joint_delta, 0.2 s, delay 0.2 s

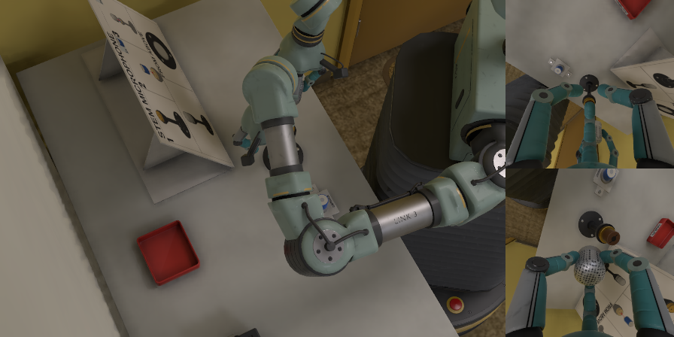R joints 113 19 -98 112 -99 81 -142, 427 23 198, 10 22 -97, 85 48 20, 35, tips 0 -26 145, 22 12 146, -23 13 145. L joints 100 38 -73 105 -132 141 30, 460 183 243, 0 0 -100, 97 24 0, 26, tips 0 22 144, 18 -10 143, -18 -10 143. Torso joints 299. Base. Camera 403 880 1687, 5 -41 -91, -99 -14 1

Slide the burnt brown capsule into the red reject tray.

R360696505687294328672485t500532482i462479471m537477471 L451385521551503467682512t500505502i506496503m494496503 B500500500
